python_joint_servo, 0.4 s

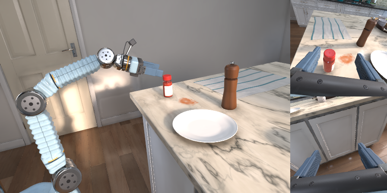R joints -4 -46 -7 124 22 46 127, 324 -258 930, 82 45 -35, 49 -87 3, 94. L joints 60 -27 13 88 22 38 148, 369 556 1053, 80 50 -34, 53 -85 -2, 87. Torso joints 240. Camera 696 -178 1273, -44 81 -39, 89 44 -10
right.servo_j([-0.074, -0.804, -0.123, 2.169, 0.385, 0.801, 2.223])
right.gripper.move(0.094)
left.servo_j([1.049, -0.468, 0.221, 1.531, 0.378, 0.660, 2.590])
left.gripper.move(0.087)
torso.move(0.240)

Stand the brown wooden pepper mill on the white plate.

left.servo_j([0.915, -0.237, 0.290, 1.319, 0.415, 0.656, 2.467])
